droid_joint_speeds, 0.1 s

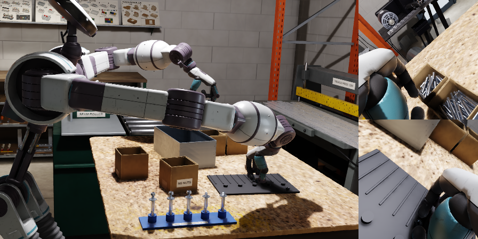R joints 109 22 -106 64 132 -65 -81, 801 -11 8, 2 -3 -100, -32 95 -3, 8, tips 24 38 133, 26 78 135, 9 54 93. L joints 128 84 -98 122 73 -68 41, 616 423 222, 0 0 -100, -100 0 0, 8, tips 24 -38 133, 26 -79 136, 9 -54 93. Torso joints 498. Base. Camera 481 -1726 615, 1 98 -21, 100 0 4

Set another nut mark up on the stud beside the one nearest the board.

[0.00, 0.00, 0.00, 0.00, 0.00, 0.00, 0.00, 0.99, 0.000, 0.000, 0.000, 0.000, 0.000, 0.000, 0.000, 0.000, 0.000, 0.00, 0.00, 0.00, 0.00, 0.00, 0.00, 0.00, 0.94, 0.000, 0.000, 0.000, 0.000, 0.000, 0.000, 0.000, 0.000, 0.000, 0.000, 0.000, 0.000, 0.00]
